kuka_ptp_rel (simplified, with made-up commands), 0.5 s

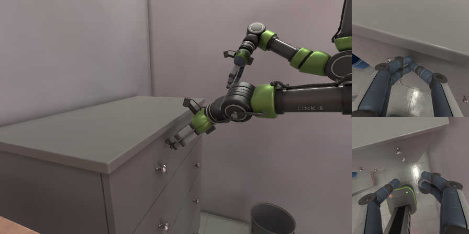R joints 24 -8 129 46 -107 87, 439 -282 271, 34 -5 -94, -15 -99 0, 45, tips 0 -32 145, 12 31 147, -12 31 147. L joints -18 -7 90 34 -26 78, 578 90 120, 77 18 -61, 22 -97 0, 0, tips 0 4 144, 12 -4 145, -12 -4 146. Torso joints 741. Base. Camera 384 573 328, 34 -91 -24, -94 -35 -2

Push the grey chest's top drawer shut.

R: PTP_REL {A1 0.05, A2 -0.07, A3 0.09, A4 0.03, A5 -0.02, A6 -0.03}
R: GRIP(45.9)
L: PTP_REL {A1 -0.61, A2 -8.68, A3 15.67, A4 -5.50, A5 -10.69, A6 9.54}
L: GRIP(41.4)
L: SET_thumb({thumb_x 0.0, thumb_y 22.0, thumb_z 1.5})
L: SET_index({index_x 0.0, index_y -22.0, index_z 0.2})
L: SET_middle({middle_x 0.0, middle_y -21.1, middle_z 0.4})
SET_base({forward 0.3, left 0.0, turn_left -0.02})
